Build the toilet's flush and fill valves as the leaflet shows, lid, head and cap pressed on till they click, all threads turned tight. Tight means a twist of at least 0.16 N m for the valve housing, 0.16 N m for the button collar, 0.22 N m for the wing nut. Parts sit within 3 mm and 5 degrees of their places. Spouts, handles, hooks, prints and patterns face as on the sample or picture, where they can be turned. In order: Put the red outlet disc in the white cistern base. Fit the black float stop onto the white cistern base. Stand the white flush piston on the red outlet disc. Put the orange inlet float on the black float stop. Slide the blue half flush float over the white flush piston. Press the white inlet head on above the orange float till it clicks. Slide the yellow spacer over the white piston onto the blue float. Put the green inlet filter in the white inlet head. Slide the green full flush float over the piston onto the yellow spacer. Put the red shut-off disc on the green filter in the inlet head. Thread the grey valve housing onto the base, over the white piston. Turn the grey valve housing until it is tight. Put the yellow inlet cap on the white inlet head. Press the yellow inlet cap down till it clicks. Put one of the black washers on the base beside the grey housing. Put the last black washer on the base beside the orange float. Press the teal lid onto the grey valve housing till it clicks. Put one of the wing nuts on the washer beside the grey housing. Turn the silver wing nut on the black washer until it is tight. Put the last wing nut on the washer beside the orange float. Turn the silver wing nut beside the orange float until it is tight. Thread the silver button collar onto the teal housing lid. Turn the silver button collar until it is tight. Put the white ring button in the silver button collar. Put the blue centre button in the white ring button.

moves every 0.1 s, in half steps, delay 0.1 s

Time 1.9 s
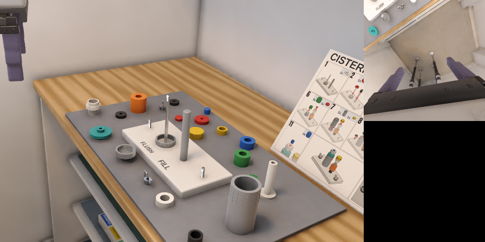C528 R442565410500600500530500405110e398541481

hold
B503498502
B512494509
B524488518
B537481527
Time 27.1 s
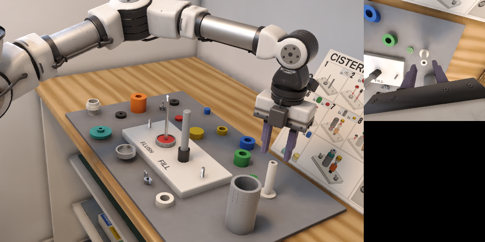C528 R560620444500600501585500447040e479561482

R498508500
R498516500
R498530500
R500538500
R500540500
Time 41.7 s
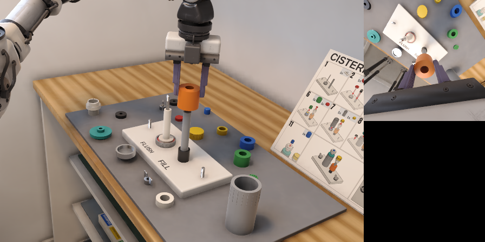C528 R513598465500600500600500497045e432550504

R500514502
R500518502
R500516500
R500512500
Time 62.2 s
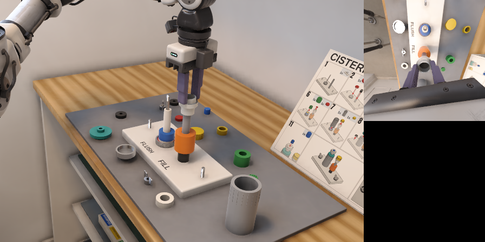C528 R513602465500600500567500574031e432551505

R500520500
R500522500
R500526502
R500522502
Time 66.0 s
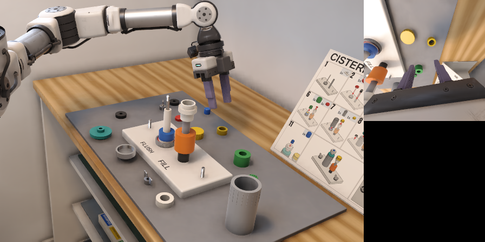C528 R536626505528593474567500574049e431583512

R519570533495500493500
R511552519
R505534507500500498500
R502516502
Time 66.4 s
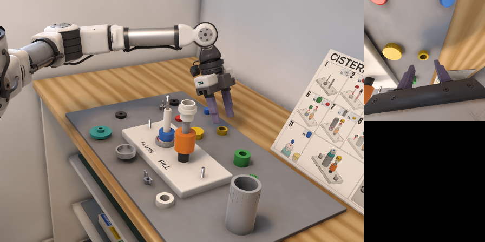C528 R539638510531591472567500574049e432590511

R500506500
hold
hold
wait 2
R500506500
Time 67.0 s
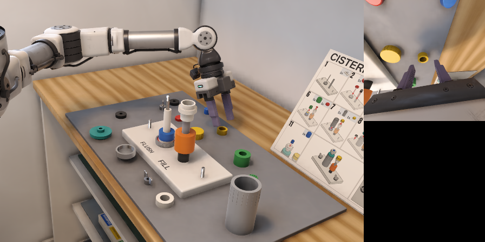C528 R539638510531591472567500574049e432590511

R500516500
R500526498
R500530498
R500524498
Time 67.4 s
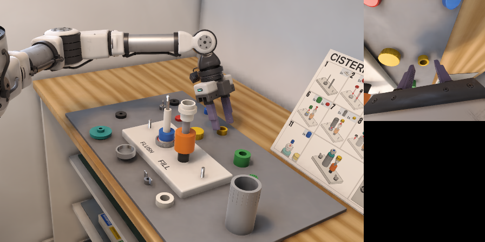C528 R539643510531591472567500574049e432592511

R500516500
hold
hold
R500500502
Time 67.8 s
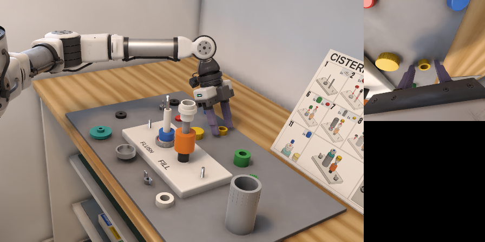C528 R539645510531591472567500574049e432594511

R500500500500500498475
R500500500
hold
hold
hold
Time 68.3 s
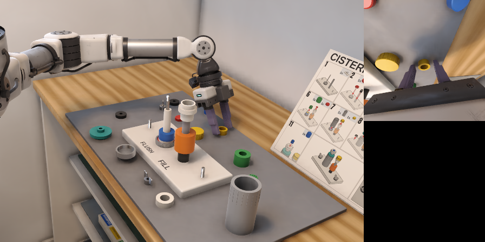C528 R539645510532591472567499574031e432594511

hold
R500494500
R498486498500500502495
R493468495
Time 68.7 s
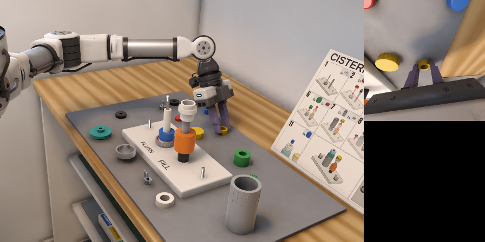C528 R539644510532591472567499574028e432593511

R484448488500500500500
R468432479
R455424469
R448420463
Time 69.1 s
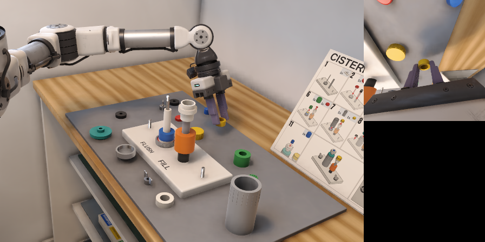C528 R535633507532591473567499574028e426587512

R443420458
R441424456
R438428455
R436430453
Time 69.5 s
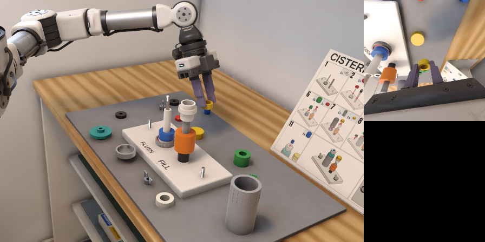C528 R523617498532591473567499574028e415580513

R434432451
R434438451
R434448453
R443466460
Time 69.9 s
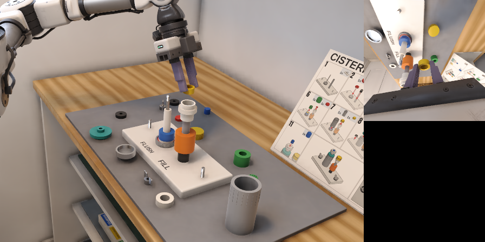C528 R510604489532591472567499574028e403574512

R454486467
R470502476
R484510488
R495510497
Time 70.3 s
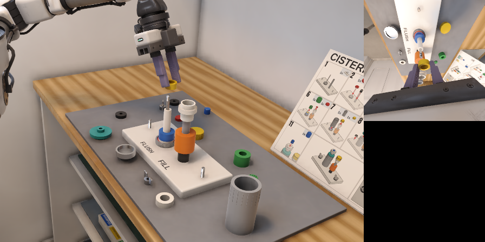C528 R502601482532591472567500574028e397574511

hold
hold
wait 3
R500512500
R500526500
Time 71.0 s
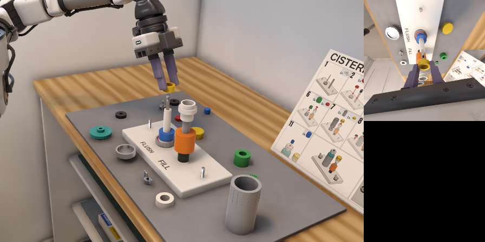C528 R502602482532591472567500574028e397575511

R502544500
R502556500
R500550498
R500536500
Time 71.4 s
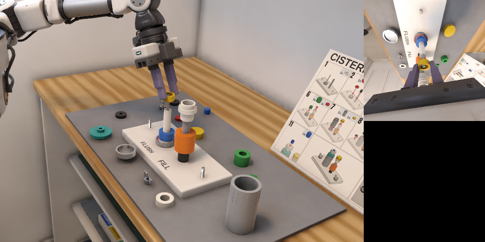C528 R502612482532591472567500574028e396580511

R500522500
R500516500
hold
hold
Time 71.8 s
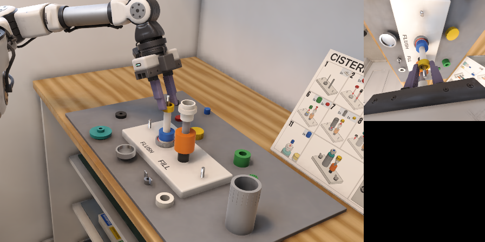C528 R502616482532591472567500574028e396582511

hold
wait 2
R500508500
R500520500
R500538500
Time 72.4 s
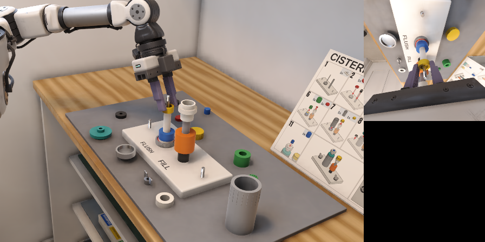C528 R502617482532591472567500574028e396583511

R500550502
R500552500
R500544500500498500513
R500530500
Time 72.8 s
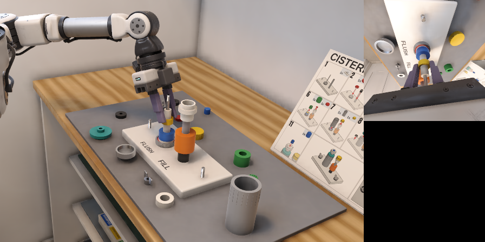C528 R502627482531591472567500574028e395587511

R500518500500500500500
hold
hold
hold
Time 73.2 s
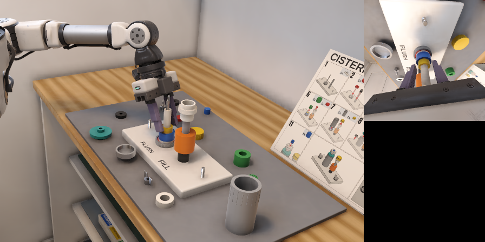C528 R502630482532591472567500574041e395589511

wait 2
R500490500
R500474500500500500504
R502450500
R506428497
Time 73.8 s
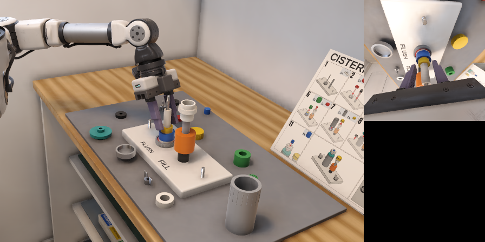C528 R502627482532591472567500574042e395586511

R513410494503500504500
R523402488505500505500
R539406480507500507500
R554418471507500509500
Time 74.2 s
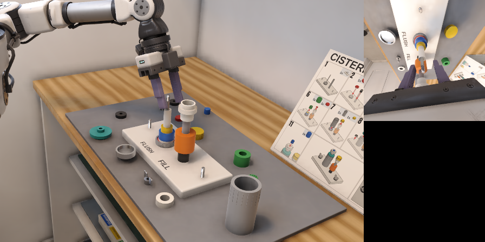C528 R505608481529592474567500574045e403573512

R571442465510500513500
R581468459512500514500
R588498454515500516500
R588520454515500516500
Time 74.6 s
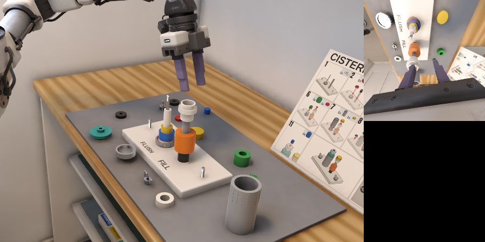C528 R520598473521596481567500574045e426560509

R586540456514500514500
R581554459514500512500
R575566462514500512500
R570574465512500512500
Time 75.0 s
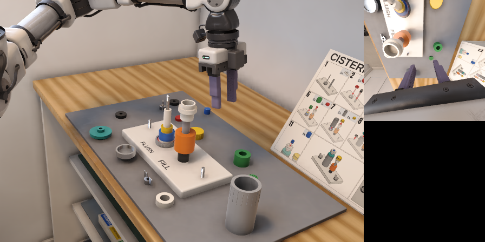C528 R537606464510599490567500574045e450557502

R564582468510500511500
R557588473509500509500
R547590479507500507500
R536588482507500505500
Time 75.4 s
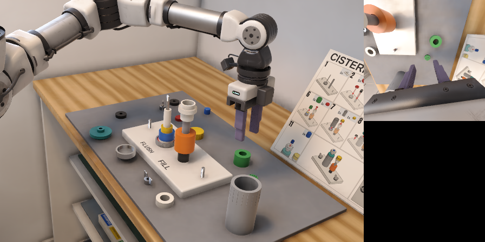C528 R549623458502600498567500574045e466563494

R523576488505500503500
R511558494
R504538499
R502522500
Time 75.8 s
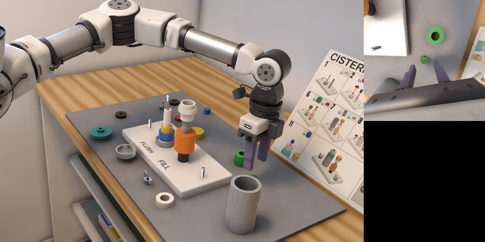C528 R553637456500600500567500574045e471569492

R502510500
hold
hold
hold
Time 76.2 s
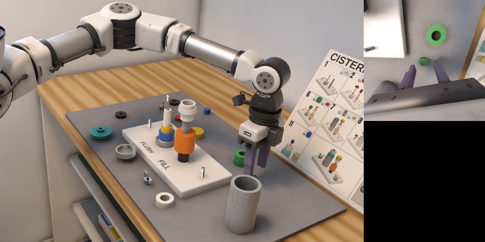C528 R554639456500600500567500574045e471570492

hold
R500506500
R498514498
R498524498
R500528500
R500522500
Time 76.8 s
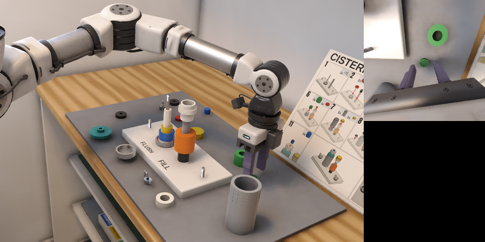C528 R553642456500600500567500574045e472572492

R500514500
hold
hold
hold
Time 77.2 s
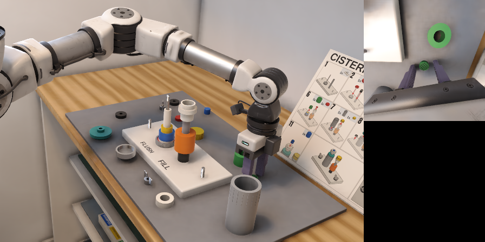C528 R553645456500600500567500574045e472573492

R500500500500500500476
hold
hold
hold
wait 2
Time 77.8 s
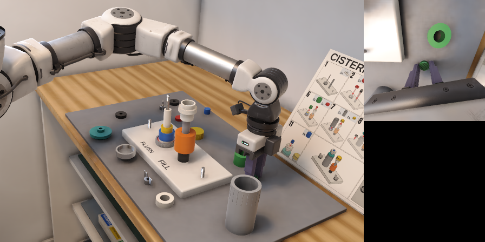C528 R553645456500600500567500574024e472573492

R500494500
R500484500500500500496
R498464500
R492442501
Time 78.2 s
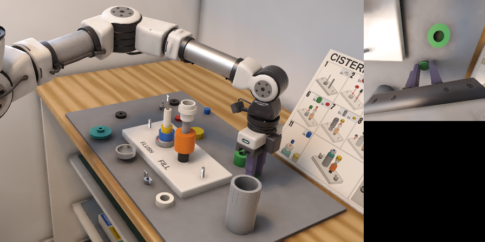C528 R553642456500600500567500574024e471571492

R483422505
R467410507
R455406511
R443410513
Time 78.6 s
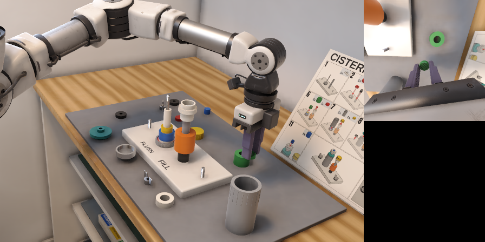C528 R547625457501600500567499574024e465562495

R435416514
R431420515
R426424517
R422428518
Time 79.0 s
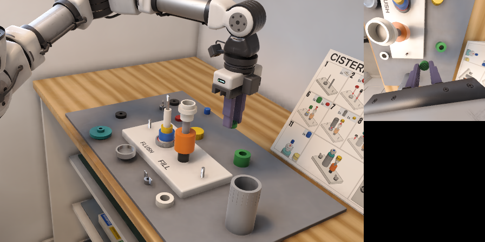C528 R534608460501600500567499574024e452552499

R420436518
R420448518
R428468517
R441488513
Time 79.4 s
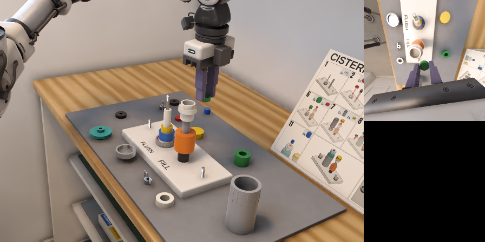C528 R518597464501600500567499574024e436547503

R463506508
R482514503
R494512501
hold
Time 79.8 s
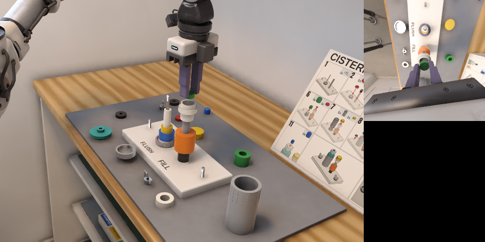C528 R513599465500600500567500574024e432548504

hold
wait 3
R500506500
R500514500
R500518502
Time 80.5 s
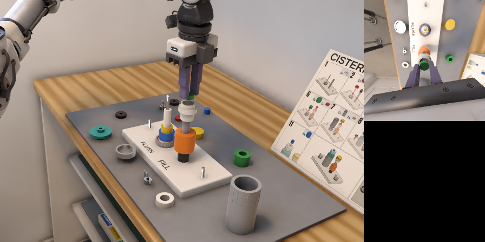C528 R513599465500600500567500574024e432548504

R500516502
R500512500
R500510498
hold
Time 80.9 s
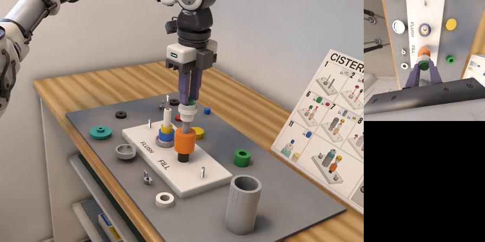C528 R513602465500600500567500574024e432550505

R500502500
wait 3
R500500500500500500513
hold
hold
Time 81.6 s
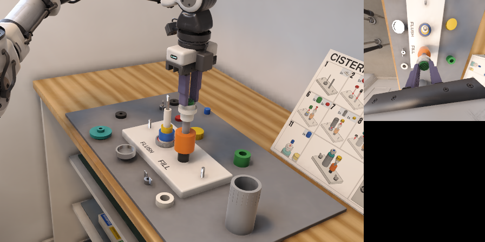C528 R513603465500600500567500574025e432550505

hold
R500494500
R502484500
R517474504500498500500
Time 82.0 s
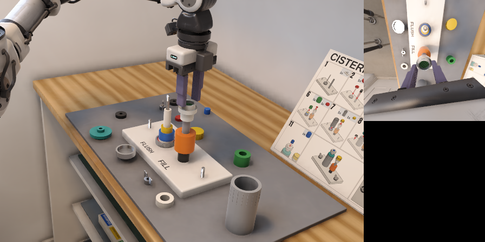C528 R513602465500600500567500574037e432549505

R542474510500494500500
R569488518500490500523
R588516523500488500500
R594542522500486500500
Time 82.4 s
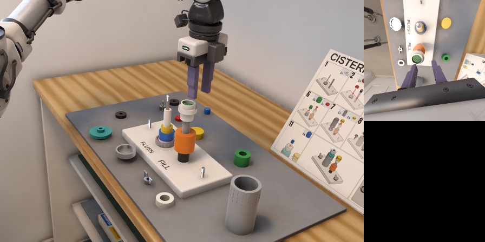C528 R523599468500600500563500577037e442549502

R590560523500488500500
R582574520502488500500
R571584517502490498500
R559592513502492498500
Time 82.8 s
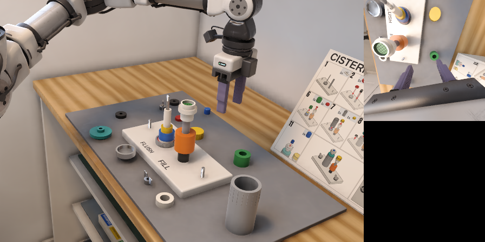C528 R540611472499600500556500583060e456556499

R546594511500494498500
R531586507
R517570505500498500500
R507550503
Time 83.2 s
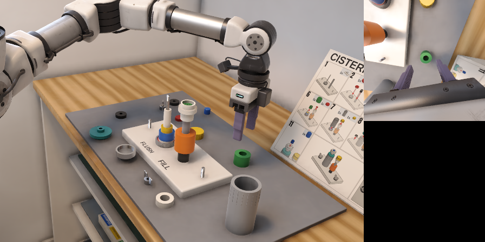C528 R548629474500600500554500584060e462565498

R502532500
R500516500
R500506500
hold
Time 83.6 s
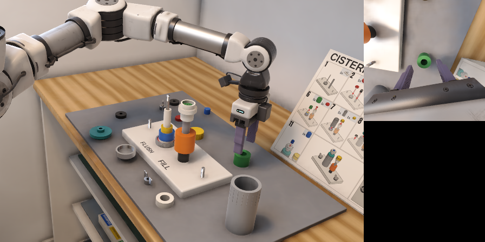C528 R549635474500600500553500585060e462567498

hold
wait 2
R500508500
R500520500
R500532500
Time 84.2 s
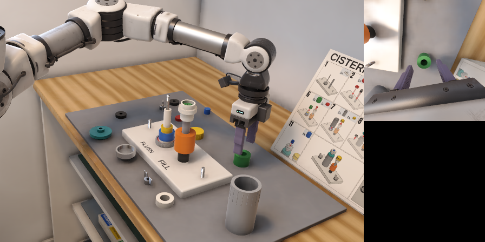C528 R549636474500600500553500585060e463568498

R500536500
R500530500
R500518500
R500508498
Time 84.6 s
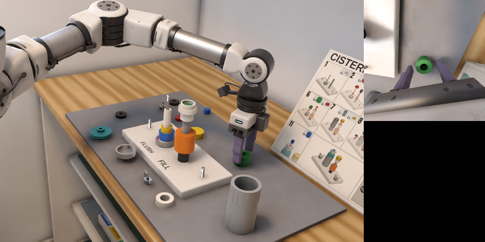C528 R549642474500600500553500585060e463571498

hold
hold
R500500502500500500475
hold
hold
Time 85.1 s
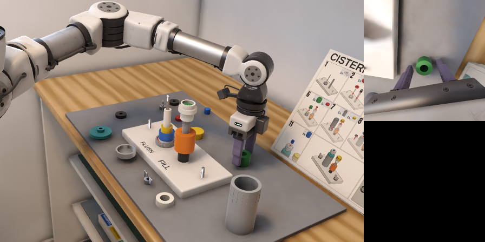C528 R549643474500600500553500585060e463571498

hold
hold
hold
R500498500
R500488500500500500494
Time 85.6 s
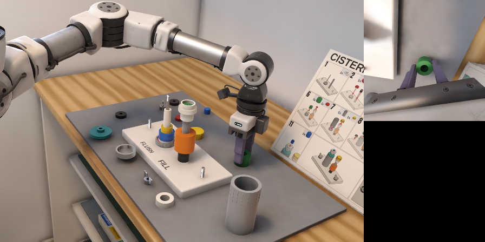C528 R549643474500600500553500585039e463571498

R498474500
R492450501
R482428503
R467410507
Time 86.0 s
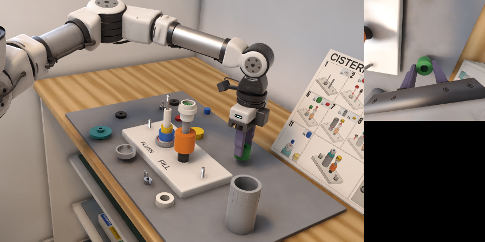C528 R547634474500600500553500585039e461567499

R453404509
R441408511
R431414513e434460518
R421422514
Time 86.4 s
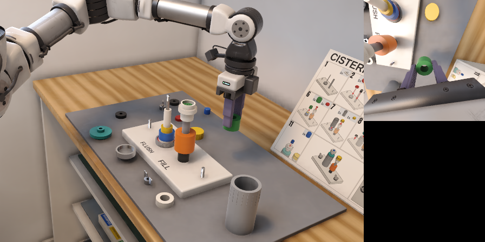C528 R536615476500600500553500585039e449557502

R416428517
R410436518
R406444519
R404456519
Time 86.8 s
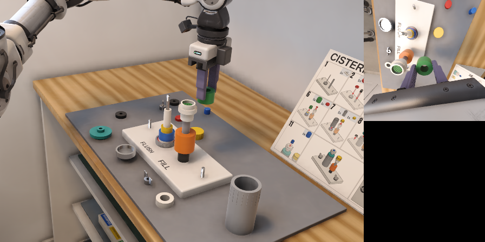C528 R518601480500600500553500585039e432550505

R408470518
R425490514
R445508510
R471518507
